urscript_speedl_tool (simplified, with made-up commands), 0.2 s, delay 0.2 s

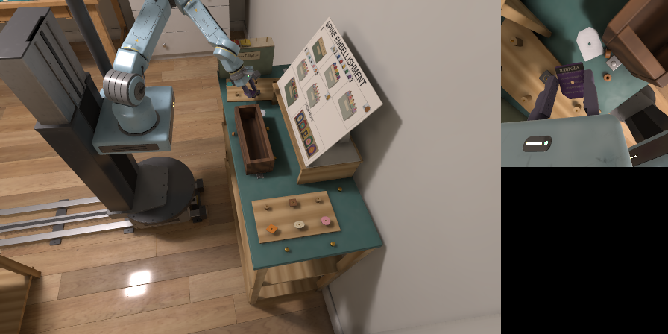R 26 798 893, 47 85 -24, -41 -3 -91, 41. Base. Camera 1670, 3 83 55, 100 -4 0

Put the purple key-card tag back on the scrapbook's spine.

speedl(in_tool([-0.013, -0.071, -0.189, -0.28, -0.01, 0.50]), a=5)
rq_move(133)
set_base([0.000, 0.000, 0.00])
